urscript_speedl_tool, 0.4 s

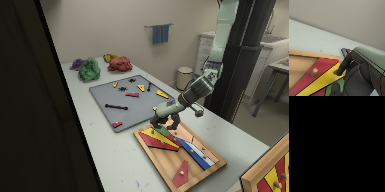R 83 504 516, -5 100 2, -99 -5 16, 9, tips 22 36 128, 24 77 131, 8 52 89, -13 48 80. Base. Camera 566, -1 53 85, 100 2 0

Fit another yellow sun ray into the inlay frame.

speedl(in_tool([-0.212, 0.089, 0.004, 0.02, -0.02, 0.55]), a=5)
rq_move(235)
set_thumb([0.000, 0.000, 0.000])
set_index([0.000, 0.000, 0.000])
set_middle([0.000, 0.000, 0.000])
set_ring([0.000, 0.000, 0.000])
set_base([0.000, 0.000, 0.000])
